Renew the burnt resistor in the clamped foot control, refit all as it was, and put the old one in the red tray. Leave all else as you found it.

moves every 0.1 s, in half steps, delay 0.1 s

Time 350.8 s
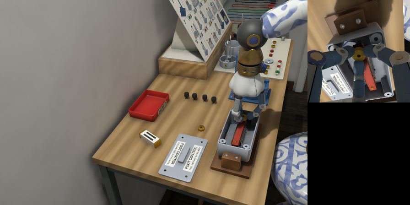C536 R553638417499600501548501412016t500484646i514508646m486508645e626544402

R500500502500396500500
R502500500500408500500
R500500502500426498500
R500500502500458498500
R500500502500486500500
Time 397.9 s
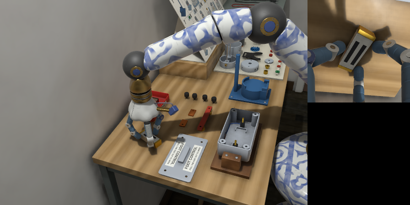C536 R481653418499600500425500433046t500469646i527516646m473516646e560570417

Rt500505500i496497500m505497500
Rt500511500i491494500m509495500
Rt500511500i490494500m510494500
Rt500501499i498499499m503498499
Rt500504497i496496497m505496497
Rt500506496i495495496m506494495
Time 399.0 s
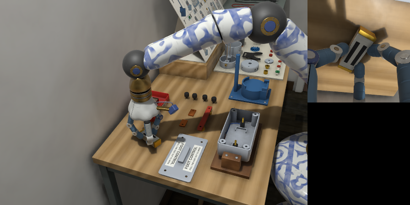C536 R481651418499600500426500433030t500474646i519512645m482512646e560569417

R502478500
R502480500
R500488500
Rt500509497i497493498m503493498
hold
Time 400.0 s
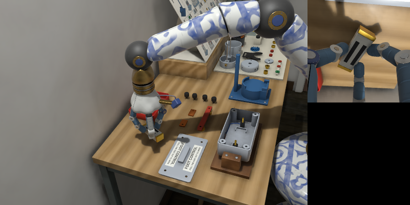C536 R486644417499600500418500442030t500474647i519511645m482511646e568562415

R585466486498544498500
R587468485498544498500
R587470487500544498500
R587472487501546496500
R589474485499546496500
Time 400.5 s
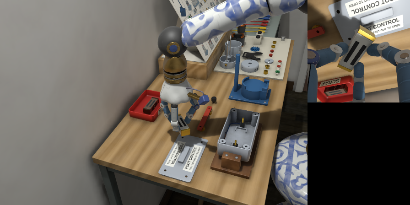C536 R510636413499600500402500480031t500474647i519511645m481511646e590549408

R589478485498544498500
R589480485500544498500
R591482486501544496500
R587490485499544496500
R581498486499542496500
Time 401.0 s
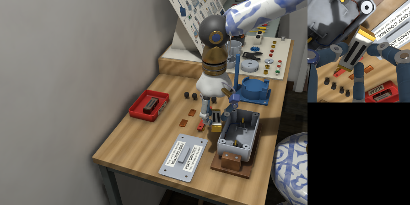C536 R534631409501600500403501523031t500474647i519511645m481511646e613544401

R559512491501532496500
R534526495500520498500
R517538498498510498500
R506542499
R500538500
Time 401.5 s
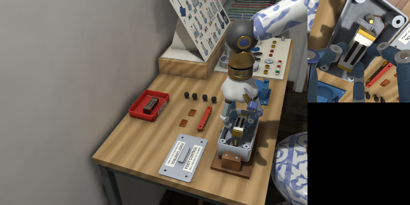C536 R546637407502600499410502543031t500474647i519511645m481511646e619543399

R498528500
R500514500
hold
hold
Rt500511496i498494499m501494499
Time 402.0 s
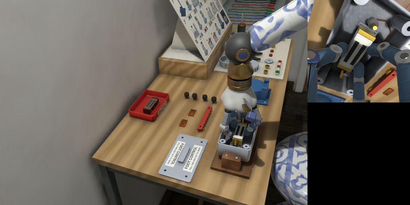C536 R546642407502600499410503543031t500474647i519511645m481511646e617543399

hold
R498500500500500498500
R498502502498500498500
R498504502
R500506500
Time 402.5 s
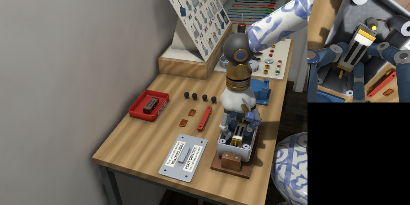C536 R545643407503600498410504543031t500474647i519511646m481511646e615543400

R500506500
R500506500
hold
R500500500
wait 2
Rt500505498i499497499m501497499
Rt500499500i499500500m501500500
R500498500i501500500m499500500
Rt500499500i502501500m498501500
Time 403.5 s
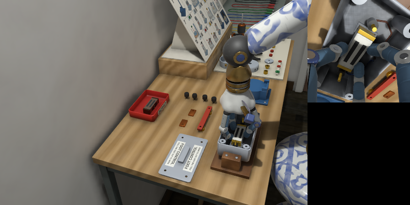C536 R545644407503600498410504543032t500472647i519512646m481512646e615543400

Rt500499500i503501500m497501500
Rt500498500i503501500m497501500
Rt500497500i504502500m496502500
hold
Rt500496499i503502500m497502500
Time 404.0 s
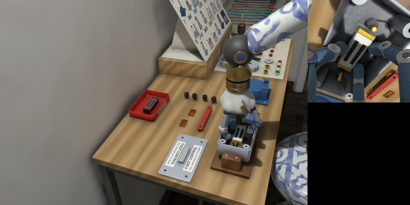C536 R545644407503600498410504543038t500471646i523513646m477512645e615543400

Rm497503500
Rt500496500
R500498500t500495501m498503501
R500492500t500498501i503503501m497504501
R500484500t500501500i498500500m502500500
R500470500t500506499i493497498m507497498
R500454500t500507498i490495497m509495497
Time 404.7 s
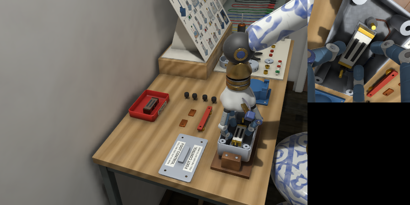C536 R545640407503600498410504543038t500471646i523513646m478513645e617543399

R500460500t500499501i503502501m497502501
R500480500
hold
hold
hold
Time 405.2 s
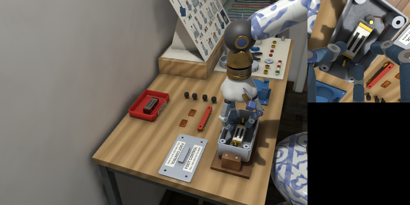C536 R545635407503600498410504543042t500471647i525515647m475514646e619543399

R496486509500486500500t500505500i496497500m504498500
R489474522500470500500m504498500
R476480542498456502500t500505500i496497500m504498500
R465496562498444502500t500505500i496498500m504498500
R459512573500436502500i496498500m504498500
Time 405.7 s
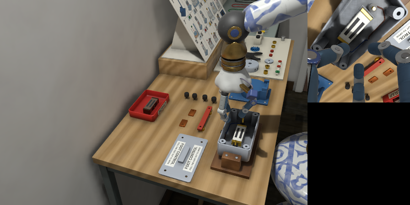C536 R541631416503600498401503512031t500477647i521512647m479512646e614543401

R458524575499432504500t500503499i496498499m503498499
R458530575499430504500t500506498i492496497m507496497
R458532575501430504500t500501500i499500500m501499500
R459536573501432504500t500499501
R461538571501430504500
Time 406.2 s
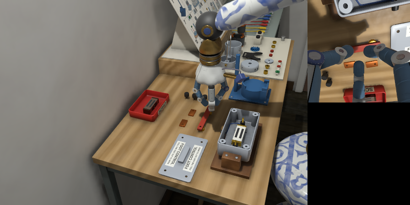C536 R529639436502600499414501449022t500481646i516509646m484510646e599546410

R461540571501430504500i502501501
R462538567502434502500
R469534556502444502500
R477524540502460502500
R487512520503478503500
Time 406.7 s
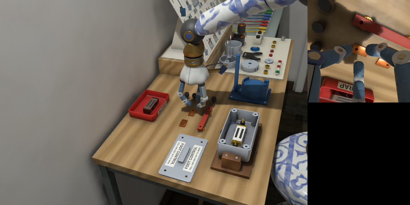C536 R521649453501600500454500411024t500480647i518510647m483510646e587552420

R497504505
hold
R500500500500500500500
hold
R500502498
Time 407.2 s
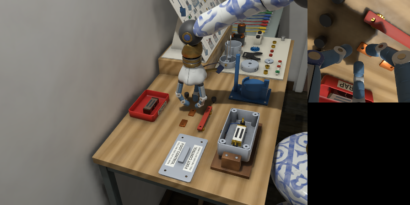C536 R520649454500600501457501410024t500480647i518510647m483510646e586552421

R500510498
R501520496
R500524498
R500520498500500502500
R500512500
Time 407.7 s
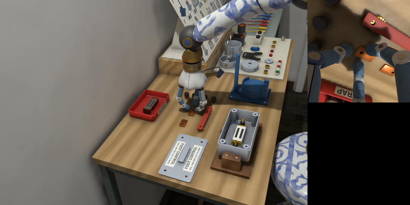C536 R520654453499600501457500410024t500480647i518510647m483510646e585553422

hold
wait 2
Rt500506501i496497500m504497500
hold
Rt500507500i495497500m504498500
Rt500506499i494497499m505498500
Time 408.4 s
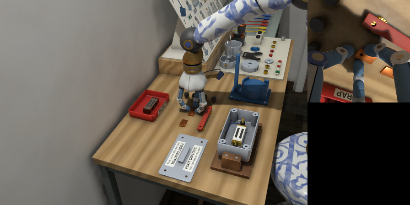C536 R520655453499600501457500410016t500485648i515508647m486508646e585553422

Ri494497499m505497500
Ri494497499m505498501
Ri493498499m506498500
Ri492498498m508499498
hold
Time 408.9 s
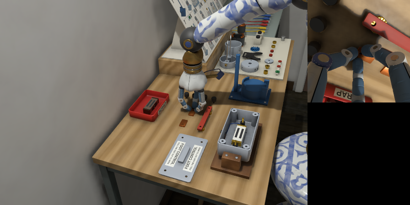C536 R520654453499600501457500410010t500490647i513506648m487506649e585553422

hold
R500500500
R500498500
R500494500
R500488500
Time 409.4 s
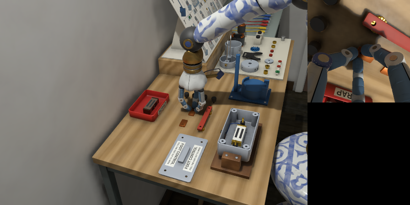C536 R520654453499600501457500410009t500490647i513505649m487506649e585553421

R500484500
R500482500
R500488500
hold
hold
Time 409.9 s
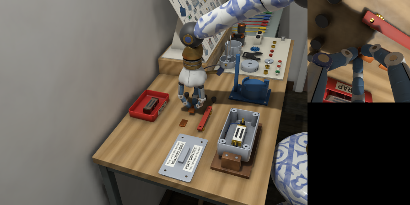C536 R520650453499600501457500410009t500490647i513505649m487506649e586552421

R511476488
R527452473500502500500
R546444453
R559448439
R565452431
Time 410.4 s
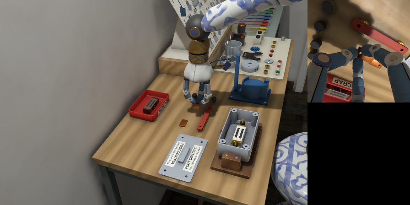C536 R527641446499600501456500410009t500490647i513505649m487506649e599547412

R570460428500502500500
R570468426
R573474424
R567488429
R557502439
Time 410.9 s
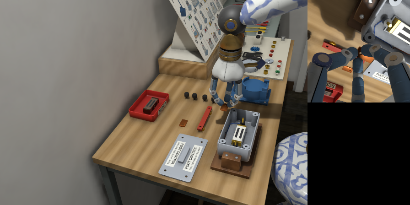C536 R546632425497600502455500411009t500490647i513505649m487506649e622543397

R536516461
R516524483
R505518495
hold
hold
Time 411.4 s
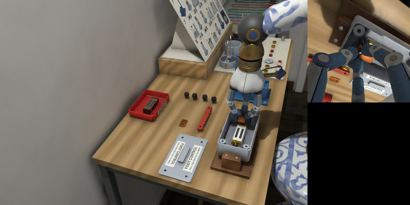C536 R553636418498600501455500411009t500490647i513505649m487506649e626544395

hold
R500502500502502502500
R502504500503502503500
R502504500
R500506502
hold
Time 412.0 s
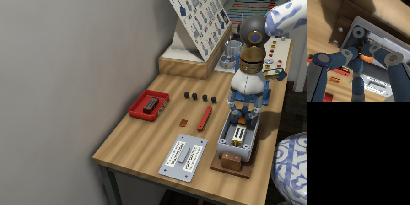C536 R553637418497600502454501411009t500490647i513505649m487506649e627544395

R500504500
hold
hold
hold
R500504500
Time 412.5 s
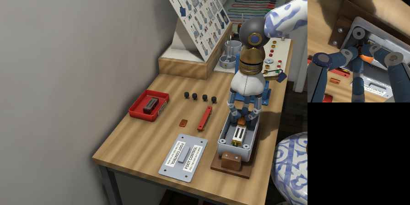C536 R553638418497600502454501411009t500490647i513505649m487506649e627544395

R500510500
R500512500
R500512500
R500508500
hold
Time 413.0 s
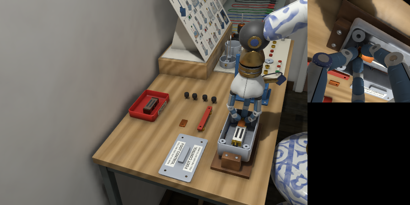C536 R553640418497600502454501411009t500490647i513505649m487506649e625544395

hold
Ri502501500m498501500
Ri504502500m496502500
Ri505503500m495503500
Ri503502500m497502500
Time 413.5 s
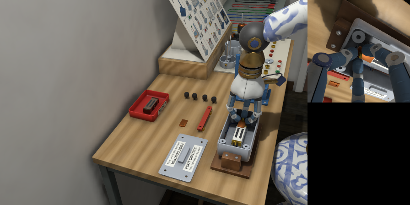C536 R553640418497600502454501411014t500490647i516507648m484508649e625544395

Ri501502499m499501499
hold
Ri500501499m500501499
Ri500501499m500501499
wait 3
R500486500t500490500
R500474500i501501500m499501500
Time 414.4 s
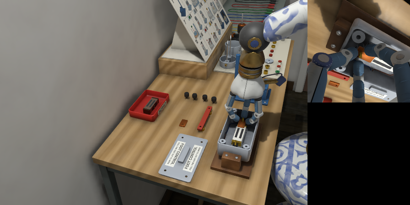C536 R553639418497600502454501411017t500488647i516509647m483509647e626544395

R500470500
R500472500
R500484500
R500496500
hold
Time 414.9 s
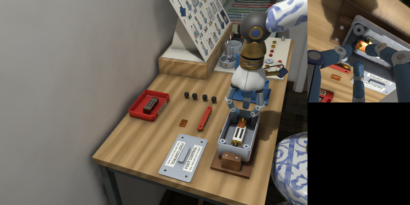C536 R553634418497600502454501411024t500480647i517510647m482510647e628544394

hold
R491490502500524500500t500499500
R480482506500550500500
R466488513498568502500
R455496517498582502500
R451504518498588502500
